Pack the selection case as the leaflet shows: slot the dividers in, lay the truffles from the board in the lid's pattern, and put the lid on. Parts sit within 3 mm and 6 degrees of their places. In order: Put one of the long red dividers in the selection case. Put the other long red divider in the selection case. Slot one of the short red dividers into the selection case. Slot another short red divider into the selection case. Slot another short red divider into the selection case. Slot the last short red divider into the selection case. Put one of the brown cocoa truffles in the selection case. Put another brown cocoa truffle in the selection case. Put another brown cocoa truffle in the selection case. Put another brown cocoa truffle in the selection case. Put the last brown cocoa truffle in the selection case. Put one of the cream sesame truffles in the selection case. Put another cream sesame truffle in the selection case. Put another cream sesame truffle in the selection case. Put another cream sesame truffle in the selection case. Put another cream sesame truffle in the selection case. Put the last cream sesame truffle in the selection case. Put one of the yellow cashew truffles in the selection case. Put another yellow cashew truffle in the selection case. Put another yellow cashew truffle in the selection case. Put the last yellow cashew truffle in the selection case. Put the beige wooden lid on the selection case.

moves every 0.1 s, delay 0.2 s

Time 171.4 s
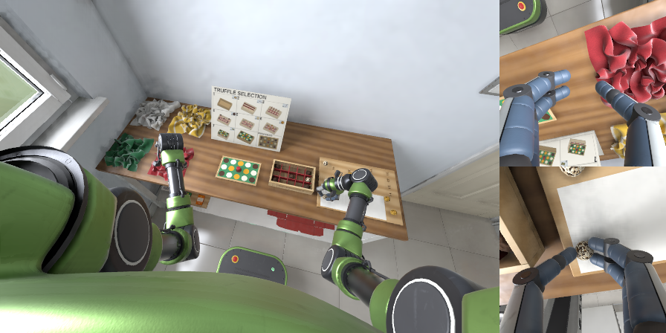C561 R596716330500600500594500466014t500484645i512515646m488516646e570650249 L417689359500600500419500559032t500525645i512476646m488476647e449653266

R500487499m500495499
R497475500500499500500i500495498
R493463503500496500500
R484462508500491500500t500507498m500494498
R474471514500485500500
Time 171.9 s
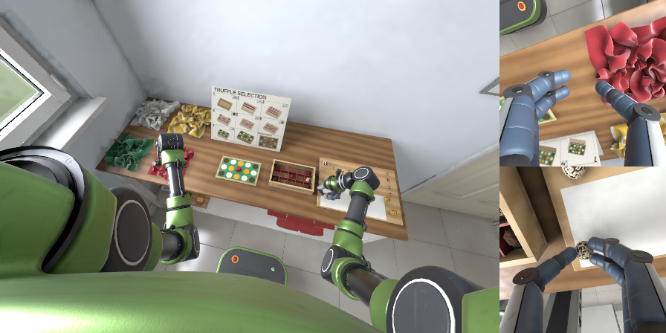C561 R595711330500600500594500466014t500484645i512515646m488516646e570651248 L417689359500600500419500559032t500525645i512476646m488476647e449653266

R466484518499481500500i500494498
R461493520499478499500
R460498521500477499500
R459499522500477500500
R459499522500477500500
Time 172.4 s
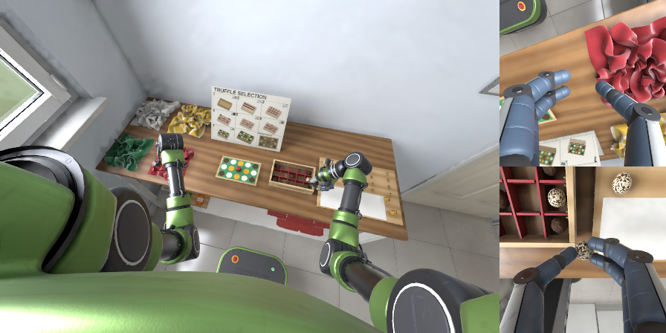C561 R583702337501600500599499490014t500485645i512515646m488516646e569649253 L417689359500600500419500559032t500525645i512476646m488476647e449653266

R459499521500477500500
R460499521501477500500
R460499521500477500500
R460499521500477500500
R459499522500477500500
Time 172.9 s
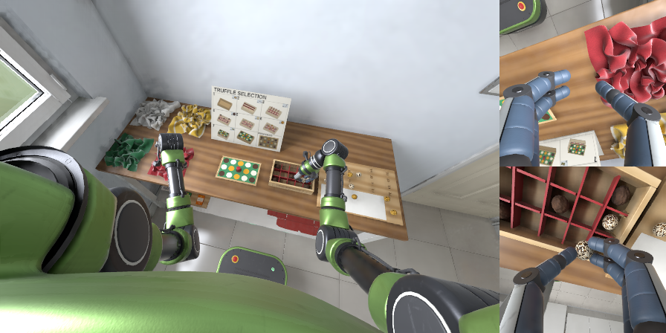C561 R566702346502600500597498523014t500485645i512515646m488516646e566646264 L417689359500600500419500559032t500525645i512476646m488476647e449653266

R459499521501477500500
R459499521501477500500
R461499520501478499500
R462500520501478500500
R468502517501481500500
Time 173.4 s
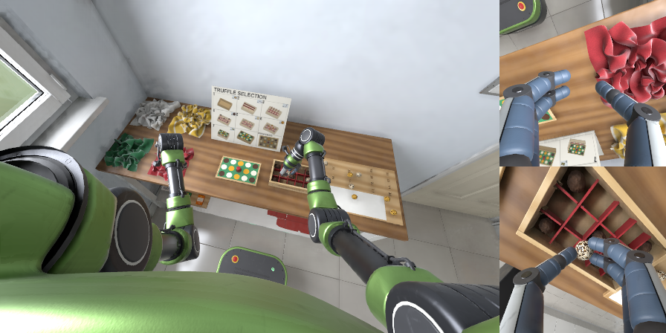C561 R551702354502600501586497551014t500485645i512515646m488516646e561640276 L417689359500600500419500559032t500525645i512476646m488476647e449653265

R476506512501486500500
R485507507500492500500
R493505503500496500500
hold
hold
